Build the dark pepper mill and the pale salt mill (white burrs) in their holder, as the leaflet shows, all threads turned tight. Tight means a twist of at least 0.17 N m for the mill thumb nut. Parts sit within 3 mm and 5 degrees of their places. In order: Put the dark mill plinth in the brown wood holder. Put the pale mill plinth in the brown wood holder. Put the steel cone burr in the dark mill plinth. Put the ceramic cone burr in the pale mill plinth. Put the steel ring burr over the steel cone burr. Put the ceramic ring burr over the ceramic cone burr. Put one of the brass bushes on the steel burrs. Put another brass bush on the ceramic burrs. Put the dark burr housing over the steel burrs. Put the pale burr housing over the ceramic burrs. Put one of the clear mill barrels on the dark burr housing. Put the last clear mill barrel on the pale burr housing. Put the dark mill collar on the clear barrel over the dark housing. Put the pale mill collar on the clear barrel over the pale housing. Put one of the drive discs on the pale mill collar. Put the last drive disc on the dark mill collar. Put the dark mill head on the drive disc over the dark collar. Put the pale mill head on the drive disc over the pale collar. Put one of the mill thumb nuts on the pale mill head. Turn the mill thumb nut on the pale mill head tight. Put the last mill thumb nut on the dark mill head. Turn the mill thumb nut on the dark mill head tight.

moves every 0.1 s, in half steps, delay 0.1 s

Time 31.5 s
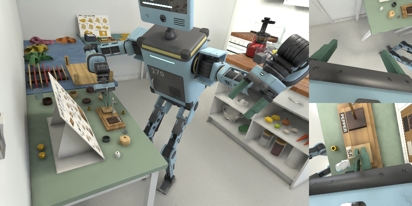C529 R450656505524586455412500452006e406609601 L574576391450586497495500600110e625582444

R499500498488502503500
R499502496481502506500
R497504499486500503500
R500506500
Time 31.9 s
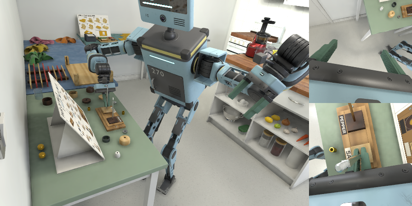C529 R450656505522582447412493453006e407609605 L574576391450586497495500600110e625582444

R501506502
R501502504e499492503
R501500508
R501500508
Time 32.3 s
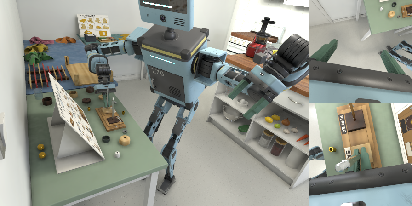C529 R450657506522582447412493453006e407608605 L574576391450586497495500600110e625582444

R501504504502500499500
R502504499506500500500
R501506497512500497500
R499506496513500495500
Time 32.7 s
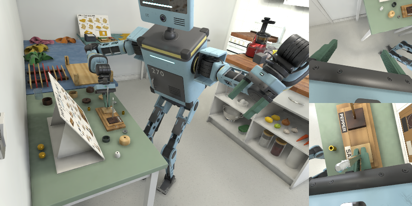C529 R450658506522584451412496453006e407609604 L574577391450586497495500600110e625582444

R499504496507500497500
hold
hold
R500500500502500499500
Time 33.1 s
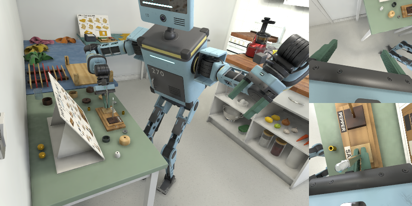C529 R450659505523585454412499453006e406609602 L574576391450586497495500600110e625582444

R499500498504500499500
R499502498
R499504498500500500524
hold
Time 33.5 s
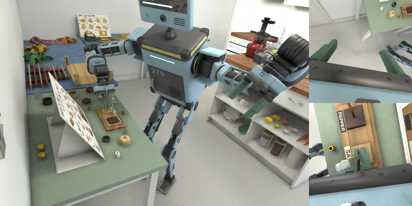C529 R450659505524586455412500453014e406609601 L574576391450586497495500600110e625582444

hold
hold
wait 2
R493482514
R481462527500502500513
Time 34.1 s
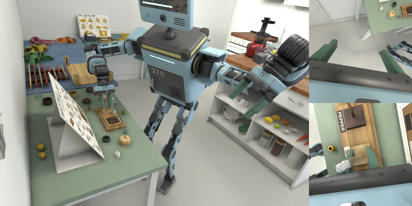C529 R450659505524586455412500453030e406608602 L574576391450586497495500600110e625582444

R468454532500512500500
R459458531500524500500
R445466530500536500500
R433474531502544499500
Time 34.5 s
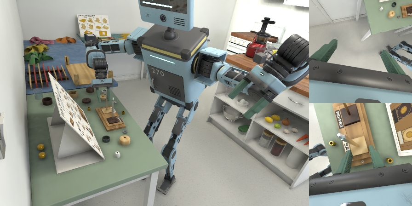C529 R442650512518586452407500464043e407602613 L574576391450586497495500600110e625582444

R426486529502548499500
R420496525501548502500
R410506523501548502500
R399514523501548502500
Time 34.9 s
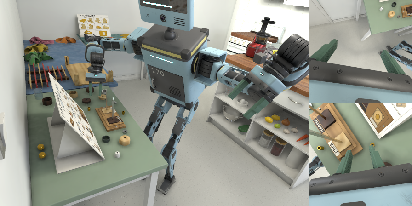C529 R426647518501586449400500498043e409598622 L574576391450586497495500600110e625582444

R387522523500548500500
R377526527500548500500
R374526529501548502500e504494509
R374526529501548502500e500496500
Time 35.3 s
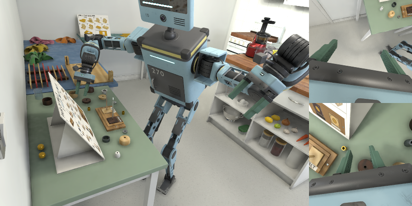C529 R400652524484586452406501534043e410597627 L574576391450586497495500600110e625582444

R377524527501548502500e498502494
R388522527500548500500e496506489
R410518523501544502500
R435512515501536502500
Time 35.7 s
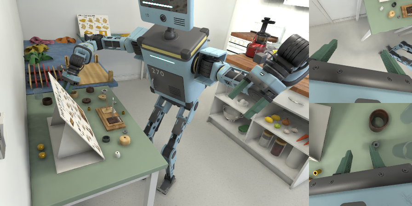C529 R375657529468587461423501564043e409598625 L574577391450586497495500600110e625582444

R466506507501520502500
hold
hold
R502500499500500500500
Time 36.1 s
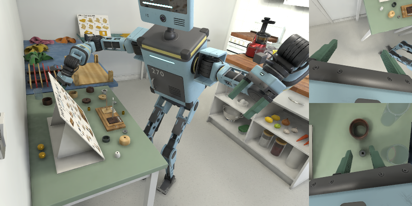C529 R369658531463587466432500573043e409598623 L574576391450586497495500600110e625582444

R500504500
R500520500
R498538501
R498544501
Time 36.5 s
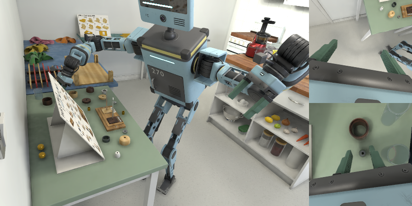C529 R369661531463587466432500574043e409600622 L574576391450586497495500600110e625582444

R498540501
R500526500
R501514502
hold
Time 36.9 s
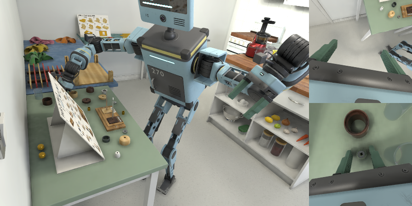C529 R369668531463587466432500574043e409602622 L574576391450586497495500600110e625582444

hold
R500500500500500500460
R500500500500500500460
R500500500500500500463
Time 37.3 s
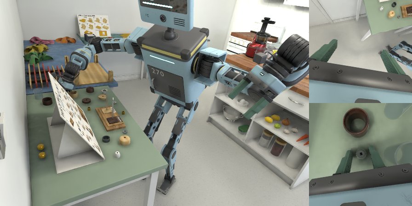C529 R369668531463587466432500574030e409602622 L574576391450586497495500600110e625582444

hold
hold
hold
R510478494
R525456488500502500500
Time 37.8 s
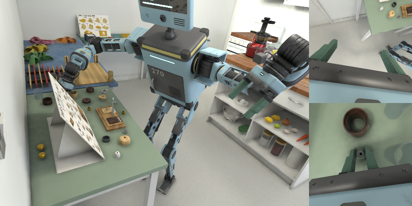C529 R369667531463587466432500573025e409601622 L574576391450586497495500600110e625582444

R549444478500506500500
R571442468500508500500
R588442456500510500500
R597444453500510500500e488504453
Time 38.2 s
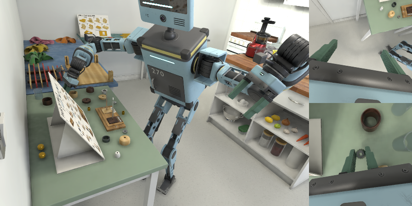C529 R384655524462587468436500577025e408601619 L574576391450586497495500600110e625582444

R604448452500510500500e486506439
R604448452501510502500e486510426
R604450452500510500500e489512412
R603448451500512500500e492510398
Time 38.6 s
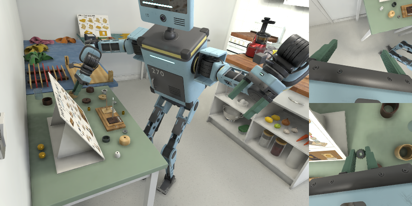C529 R406644514459586471442500582025e405602604 L574577391450586498495500600110e625582444

R603448451500512500500e498506387
R604450452500510500500e504488380
R604448452500510500500e509454376
R604452452500510500500e518424377
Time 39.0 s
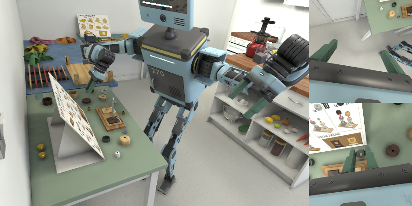C529 R429633504457587474449501586025e406599578 L574577391450586497495500600110e625582444

R605458450500510500500e529406379
R603468451500510500500e544402384
R598478455500512500500e557408394
R591486459499512498500e565418408
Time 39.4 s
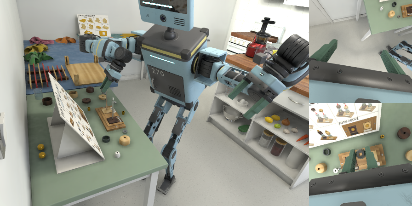C529 R451626494455586478456500590025e415579553 L574577391450586498495500600110e625582444

R575494466499510498500e558436430
R554502474499506498500e547460449
R529502486e528480474
R509500496500500500500
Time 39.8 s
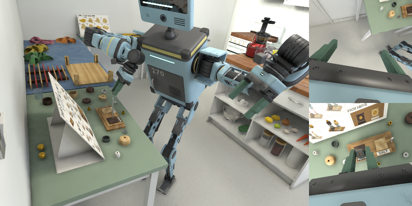C529 R464625488454587480461500592025e425569542 L574577391450586498495500600110e625582444

hold
R498500501
hold
hold
R490500485e504486500
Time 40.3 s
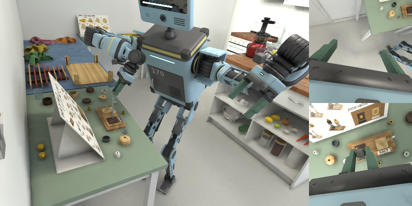C529 R464625488454587480461500592025e425569542 L574576391450586497495500600110e625582444

R483502472500502500500e508478499
R487508477e507486497
R494516490e503500497
R499520496
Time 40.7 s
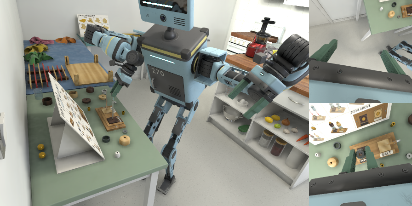C529 R461627484454587481462500592025e426566541 L574577391450586498495500600110e625582444

R500524500
R500532500
R500538500
R500554500
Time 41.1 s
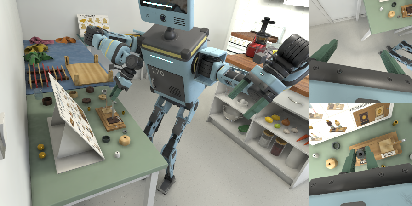C529 R461633484454587481462500592025e426570540 L574576391450586497495500600110e625582444

R500572500
R500584500
R502588499e504546488
R501582502e504542490
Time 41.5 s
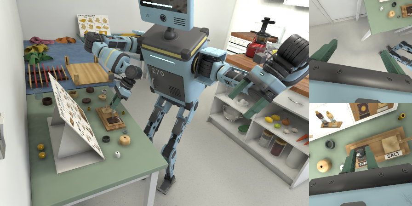C529 R461649484454587481462500592025e427580537 L574576391450586497495500600110e625581444

R501568502e505538491
R501548502e504528494
R502528499
R500516500
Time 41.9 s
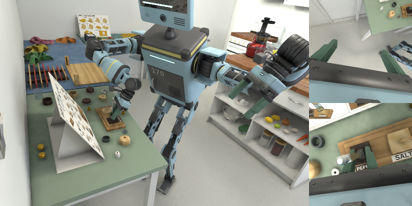C529 R461662484454587481462500592025e428586536 L574576391450586497495500600110e625582444

R500508500500498500513
hold
hold
hold
